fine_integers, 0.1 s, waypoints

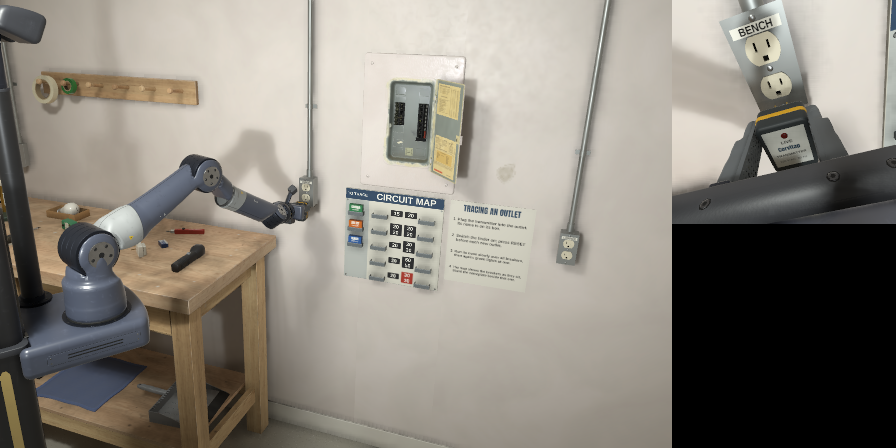R 847 271 160, 82 55 -15, 55 -83 -1, 45. Base. Camera -230 -1405 806, 56 76 -34, 81 -59 2
84705,27074,16034,-20455,-6095,-17502,4459,0,0,0

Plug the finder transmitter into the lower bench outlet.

84721,27101,16569,-20413,-6066,-17520,3531,24,-28,-2
